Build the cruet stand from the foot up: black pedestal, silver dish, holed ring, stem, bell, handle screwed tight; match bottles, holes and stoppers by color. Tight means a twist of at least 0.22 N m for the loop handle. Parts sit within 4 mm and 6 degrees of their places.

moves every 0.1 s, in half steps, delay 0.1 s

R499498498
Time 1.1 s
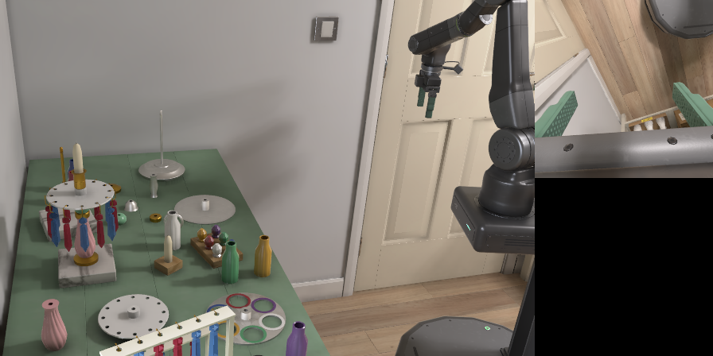C526 R645665739500600500501500400110e665551668

B503500501
B509499504
B519498508
B529498511
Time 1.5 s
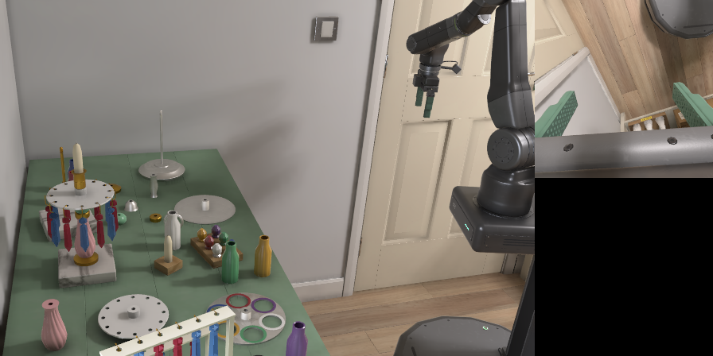C526 R640665739500600500502500400110e661551668

B538497515
R497500497 B546496518
B553496521
B558496523
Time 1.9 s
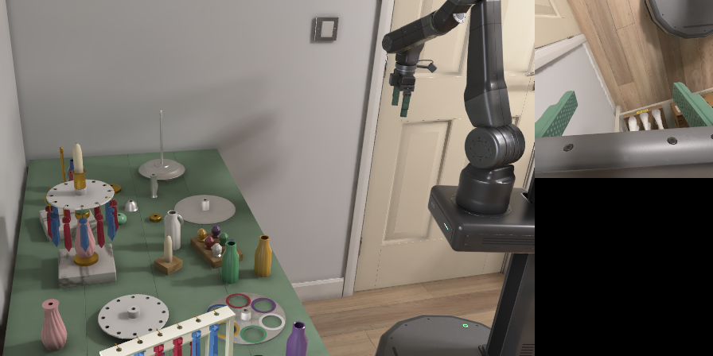C526 R615665737500600500507500400110e640551667

B563496525
B566496526
B568496527
B569495528
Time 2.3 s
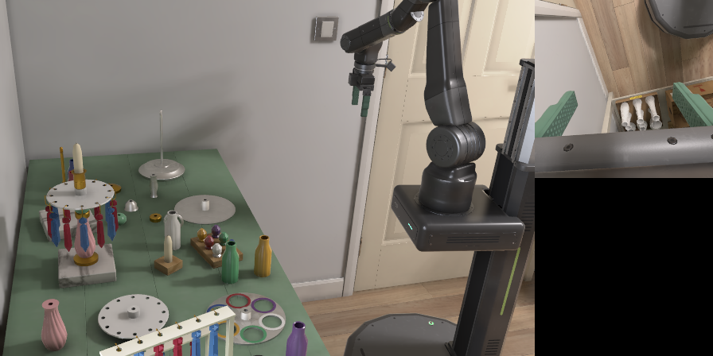C526 R579665731500600500515500401110e610551663

B569495528
B566496527
B562496525
B557496523
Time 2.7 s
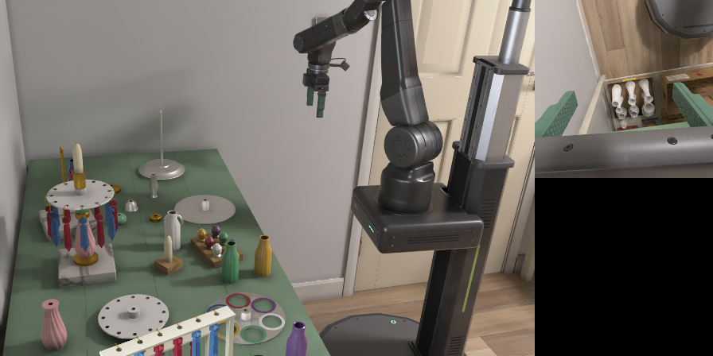C526 R542665722500600500523500403110e579551657

B552496520
B545497517
B536497515
B527498512
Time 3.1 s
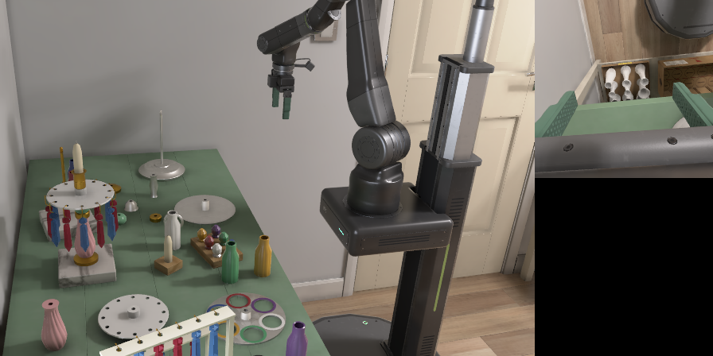C526 R517665715500600500528500404110e558551652

B518498507
B509499503
hold
hold
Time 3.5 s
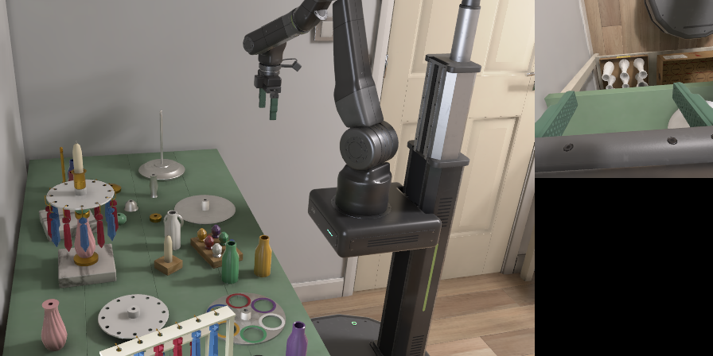C526 R512665713500600500529500404110e552551650

hold
hold
R500500485500498500500
R501498468500494500500
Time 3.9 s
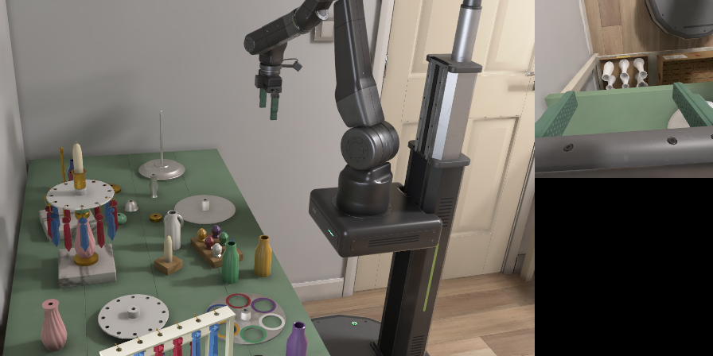C526 R512665712500600500530500405110e553551650

R503498445500490500500
R502498422500486500500
R501498396500480500500
R502498379500476500500
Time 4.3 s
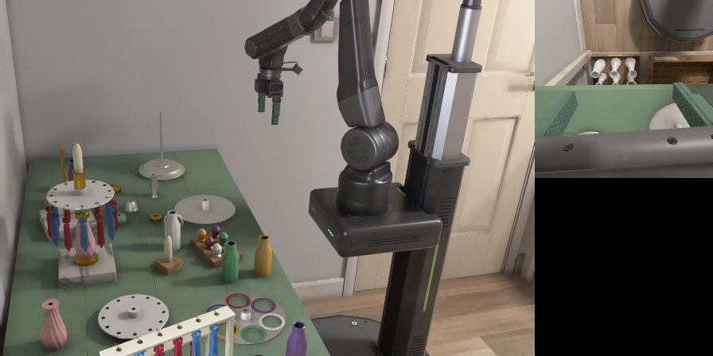C526 R512665696500600500540500408110e558548640

R503500370500474500500
R503500368500474500500
R503500368498474501500
R503498368498474501500
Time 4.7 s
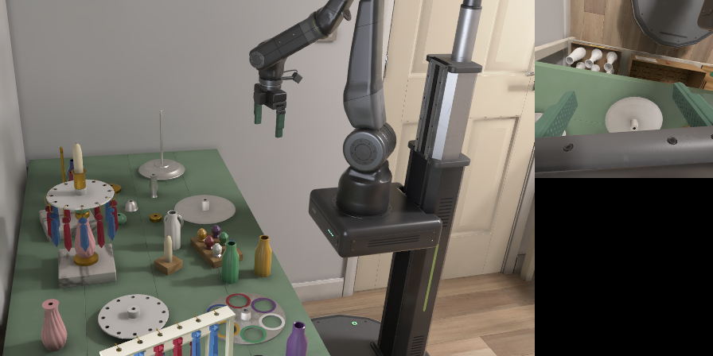C526 R513665668500600501557500418110e569545628

R503498368498474501500
R503500368498474501500
R503500368498476501500
R500500366498476501460
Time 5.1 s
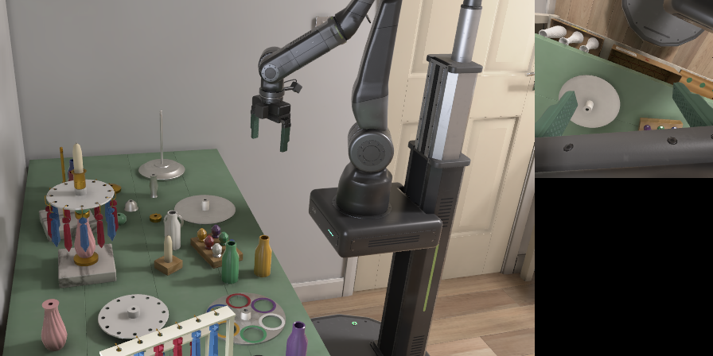C526 R513665639500600501571501430110e579544624

R500500366498474501460
R500500366498474501460
R500498366498474499464
R500498366498474499500
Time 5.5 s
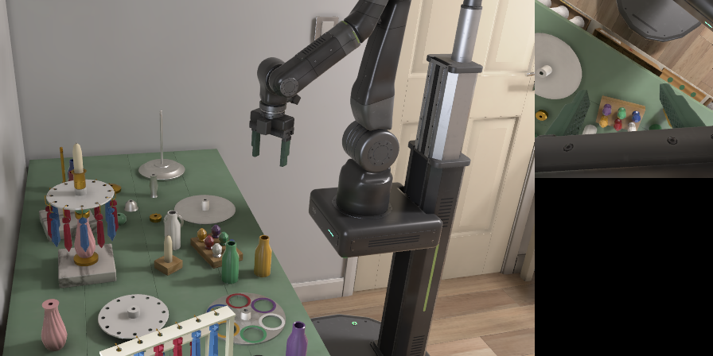C526 R514665611500600501584501445070e580544624

R500500366498474501500
R500500366498474501500
R500500366498474499500
R500500366498474499500
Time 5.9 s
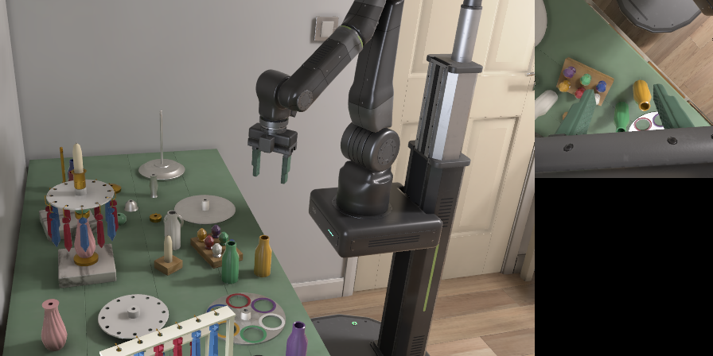C526 R514665583500600501593501462066e573544617

R500500366498474499500
R500500366499476498500
R500500366504476499500
R501500368510474497500
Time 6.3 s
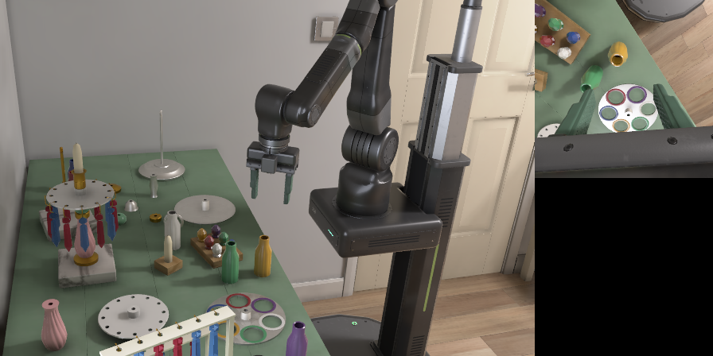C526 R515665554500600503598500480066e566547602

R500498371516474497500
R500500373518476499500
R501500375520476498500
R501500375523474500500
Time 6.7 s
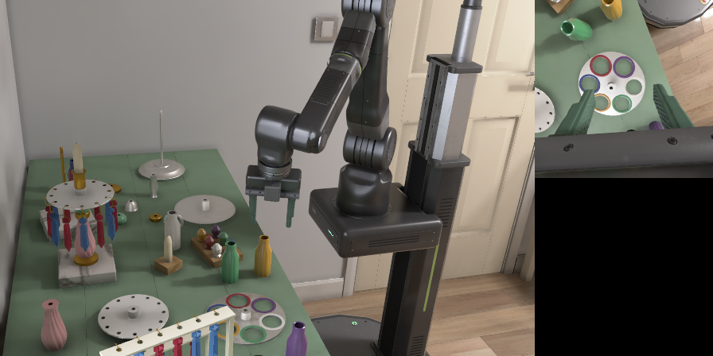C526 R515665527500598517600500499066e560556579

R501500377523474501500
R501500377521476502500
R502498379522476504500
R501500381522476504500
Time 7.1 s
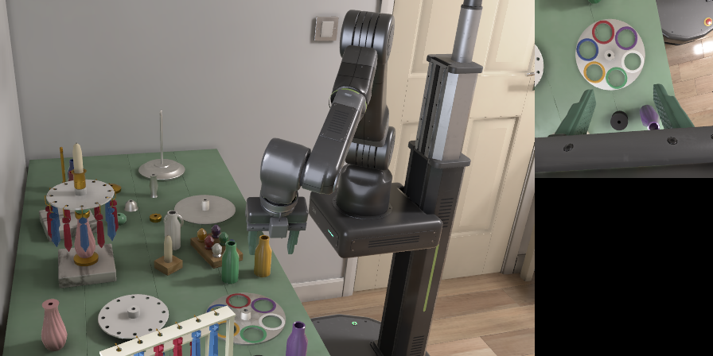C526 R515665499494594534598500518066e559572554

R501512391523476506500
R500530408525476507500
R499554434528474511500
R498574457529474512500
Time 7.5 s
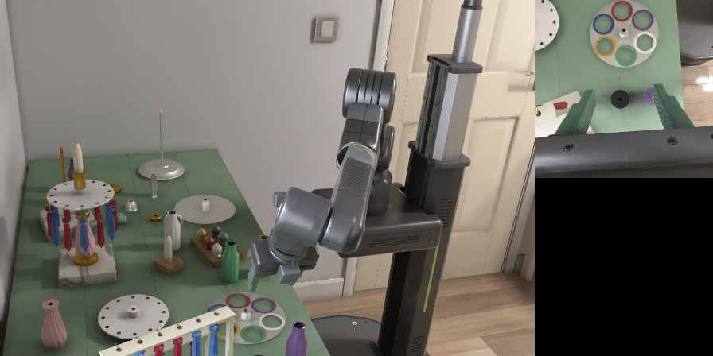C526 R515672479481585550593500536066e560598532

R498590480527478513500
R498598494522482512500
R497588503517486509500
R499568502510490507500
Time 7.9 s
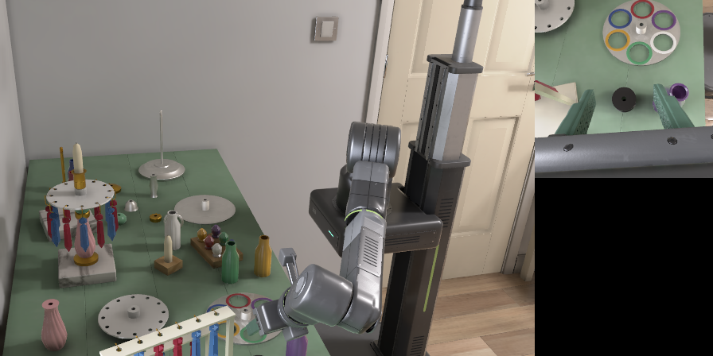C526 R515691476467573560588499548066e563618522

R501542502506494505500
R501522504
hold
R501500502
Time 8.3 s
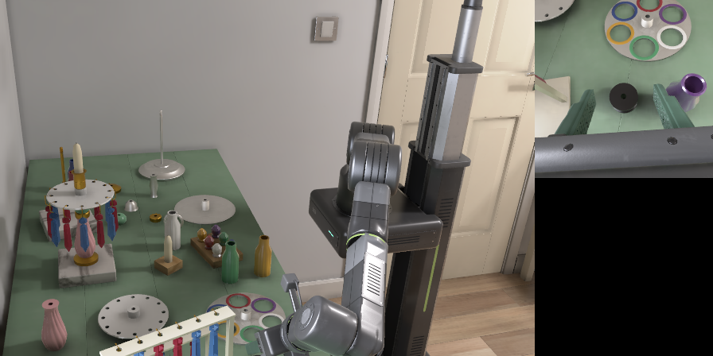C526 R515698476464570561586500551066e563623521

hold
hold
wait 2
R501496504
R502496506
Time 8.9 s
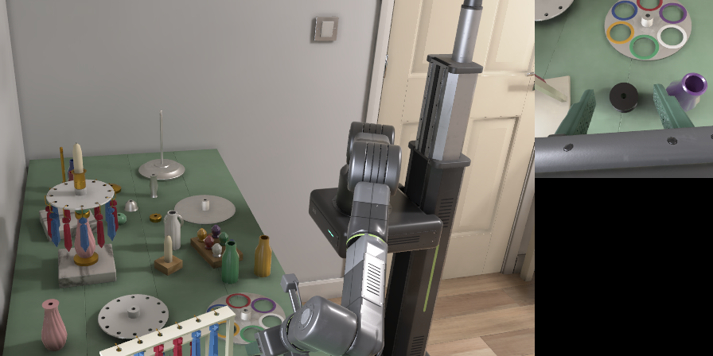C526 R515698476464570561586500551066e563623521

hold
hold
hold
R497506505
R495514510
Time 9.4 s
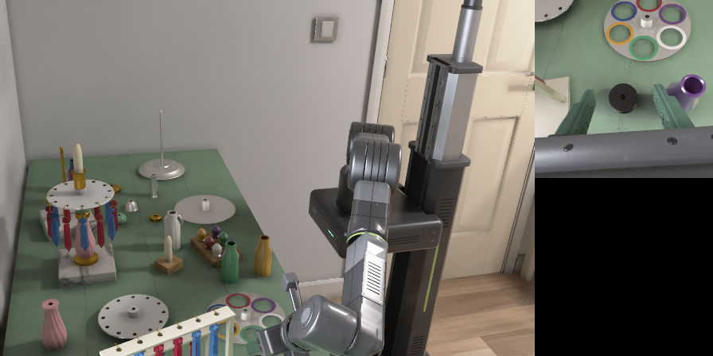C526 R515698476464571561586500551066e563622521

R490530515
R489542518
R488552516
R491552513
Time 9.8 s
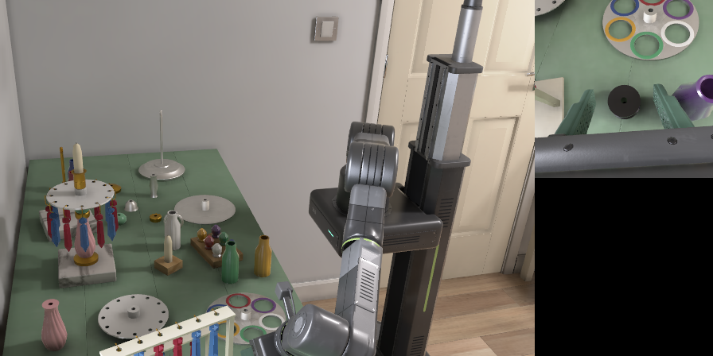C526 R512707479464571561586500551066e562625520

R495548510
R498538507
R499526504
R501514502
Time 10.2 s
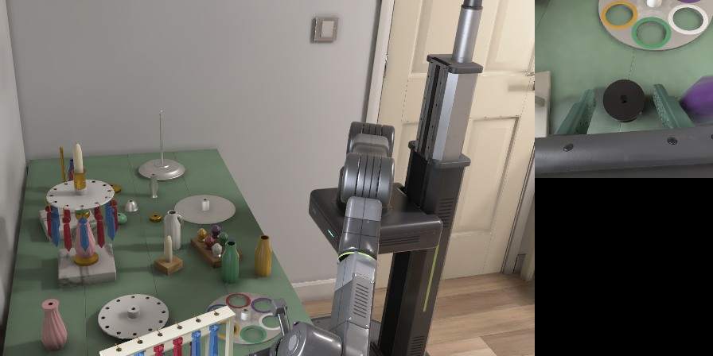C526 R511716480464570561586500551066e561630519

hold
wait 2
R501498502500500500460
R501498502500500500460
R501498504500500500460
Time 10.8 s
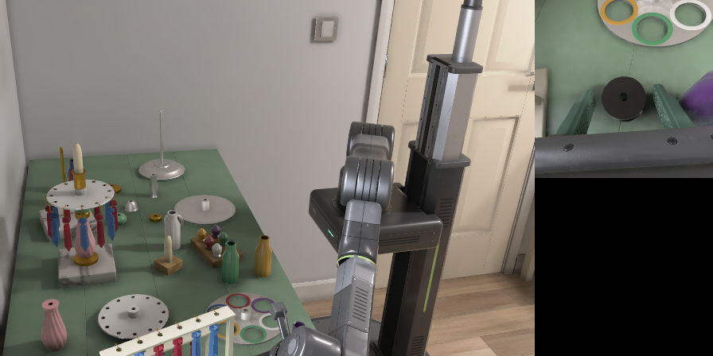C526 R511717480464570561586500551058e561631519

R501498504500500500460
R501498502500500500490
R501498502500500500490
R501498502498500501490
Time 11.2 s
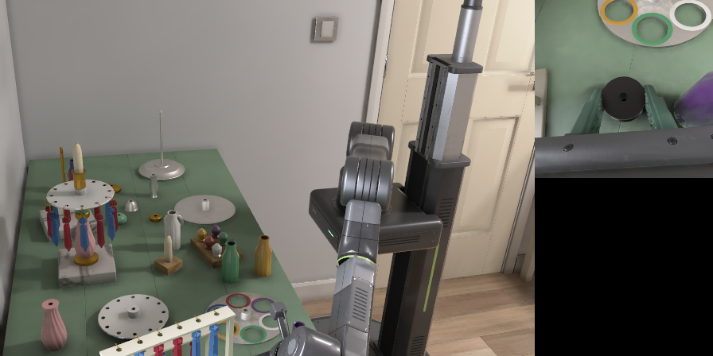C526 R511717480464570561586500551044e561631519

hold
hold
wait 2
R501490502
R501480504
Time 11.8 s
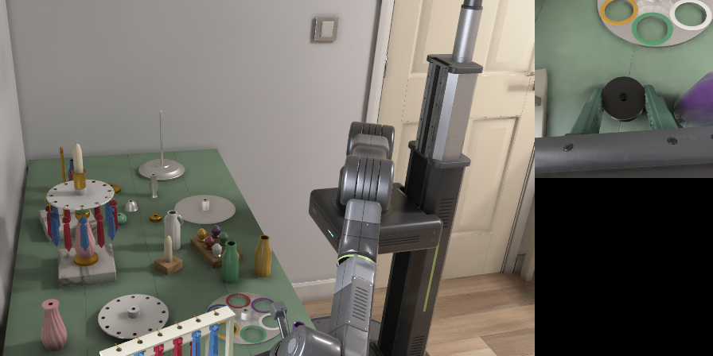C526 R511716480464571561586500551044e561630519

R499462511500500500500
R495444520
R489422532500502500500
R486406544
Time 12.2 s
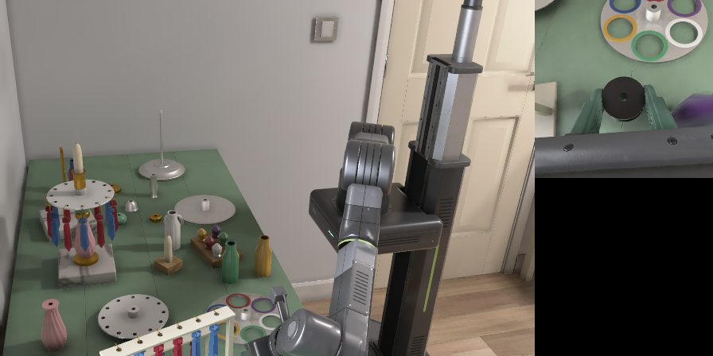C526 R510705484464571561586500550044e560618523

R481394556500504500500
R478388561
R477386563502504499500
R479388564502506499500
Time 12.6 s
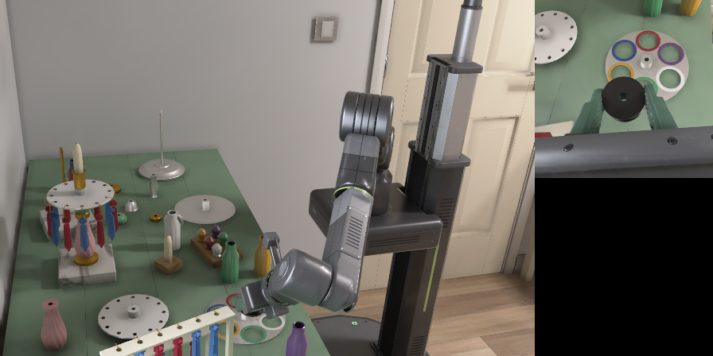C526 R505682496466571562588500548044e558596534

R478390567
R475396570500504500500
R473412579500504500500
R470432588501504502500
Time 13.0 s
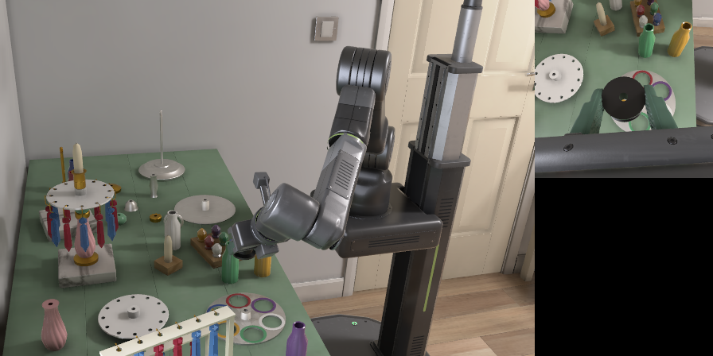C526 R499660511468571563589500545044e556578548

R463456601502504501500
R459476610502504499500
R457490617500504500500
R456494621500504500500
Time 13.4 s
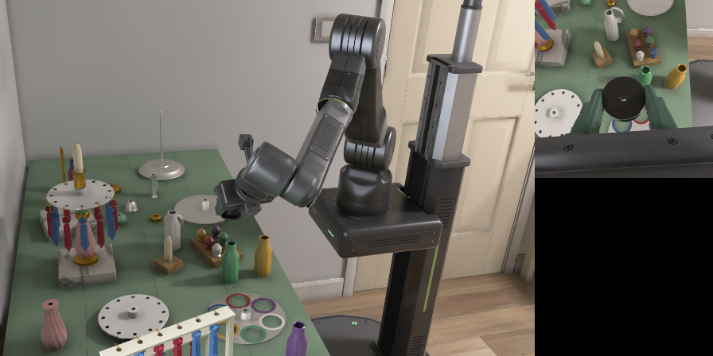C526 R491654534470571564590500543044e553567563

R455498624500504500500
R455498624500504500500
R455498624501504502500
R454498622501504502500
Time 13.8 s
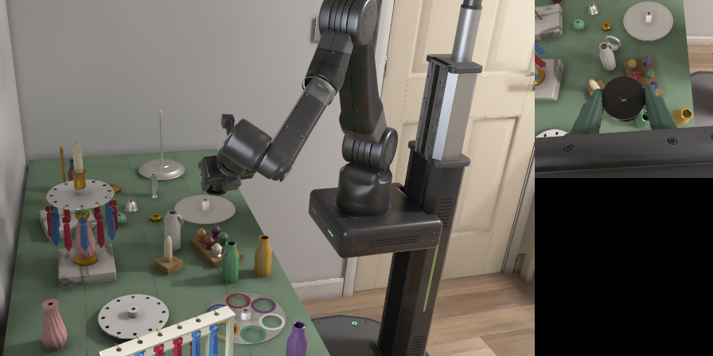C526 R480654561472571565592500540044e549560577

R456498621
R455498624500504500500
R455498624
R454498622500504500500
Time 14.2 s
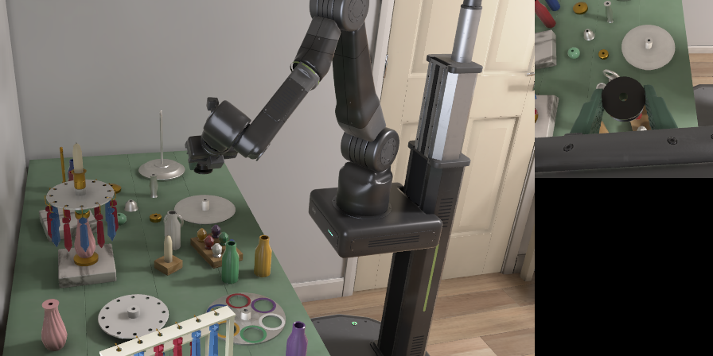C526 R470654587474571565593500537044e545556589

R454496622
R454498622501504502500
R454498622
R454498622501504502500
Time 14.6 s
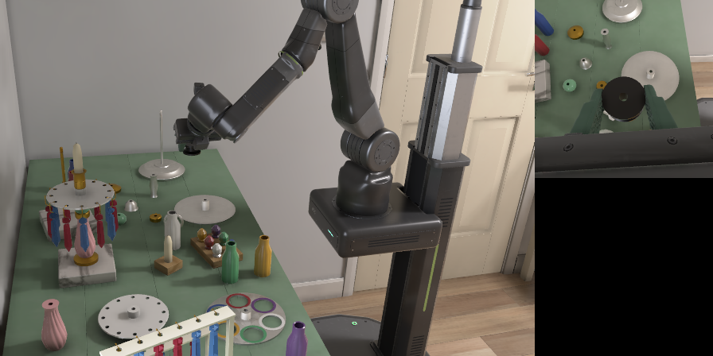C526 R460654614476571566594500535044e540554600

R454498622
R453498622502504499500
R453498622
R452498620501504502500
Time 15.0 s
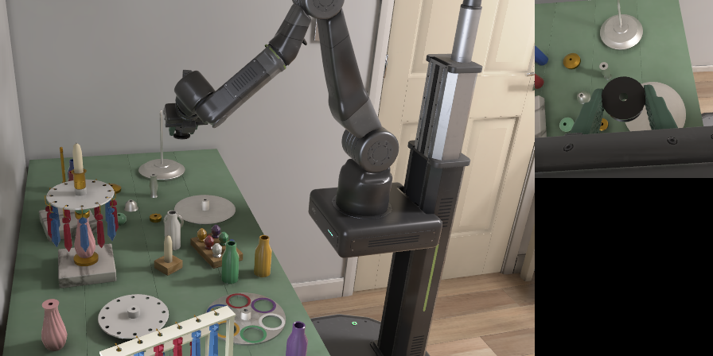C526 R451654640478571567595499532044e533555610

R454498620
R454498620501504502500
R453496622
R454498620502504501500
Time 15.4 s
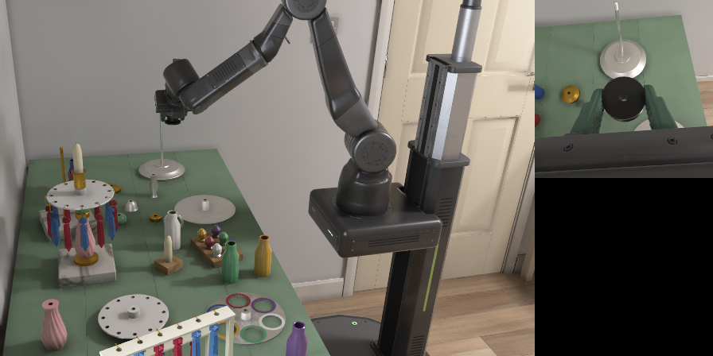C526 R440654666480571567596500529044e526559621

R459502608
R462506592501502502500
R472508569
R482510547500502500500
